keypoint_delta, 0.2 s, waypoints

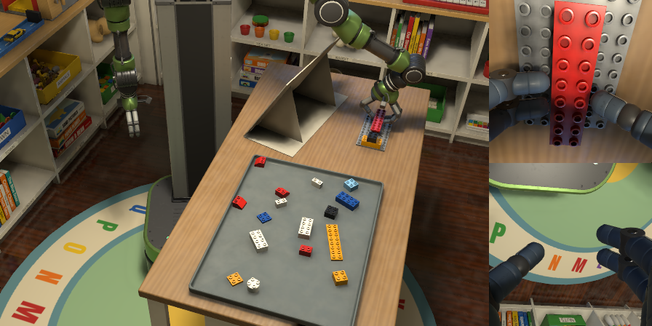R -410 1362 1764, 10 92 -37, 23 -39 -89, 45, tips 0 -32 145, 12 30 147, -12 30 147. L 477 1179 1601, -2 100 1, -94 -2 35, 31, tips 0 24 126, 12 -24 129, -12 -24 129. Base. Camera 1989, 1 65 76, 100 -1 0

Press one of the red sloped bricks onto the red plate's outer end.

R501500500499502504500498496t500499500i500500500m500500500 L500499500491500504510500497t500506502i500494501m500494501 B501500500
